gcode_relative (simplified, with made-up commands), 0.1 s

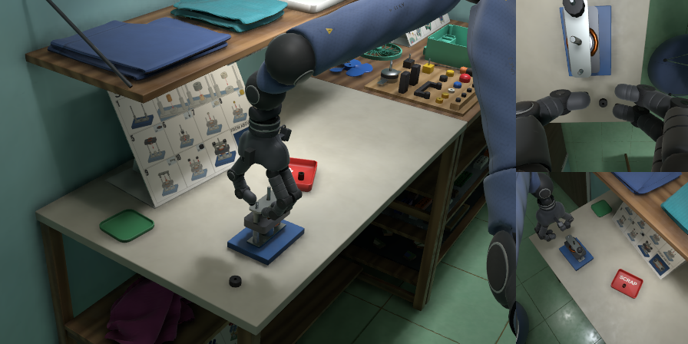R 512 -527 143, 0 -1 -100, -74 68 -1, 31, tips 0 -27 158, 15 26 160, -15 26 160. Base. Camera 592 629 904, -5 -86 -50, -100 4 3

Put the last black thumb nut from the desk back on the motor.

G91 G1 X11.5 Y14.1 Z-15.1 A-0.1 B-0.6 C0.9 S30.8
